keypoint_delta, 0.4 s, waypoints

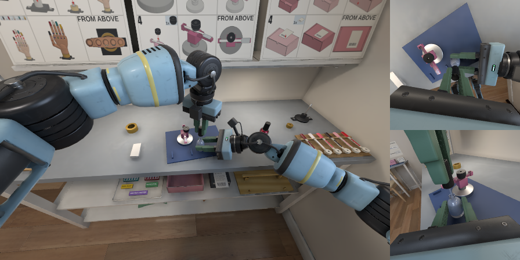R 20 399 347, -92 30 25, 26 -1 97, 32. L 20 323 345, 0 100 0, 86 0 -51, 16. Base. Head -1 43. Camera 1210, 0 68 73, 100 0 0

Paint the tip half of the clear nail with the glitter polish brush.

R500504499503503510497504489 L500488501494501504507501496 B500500500 E500499
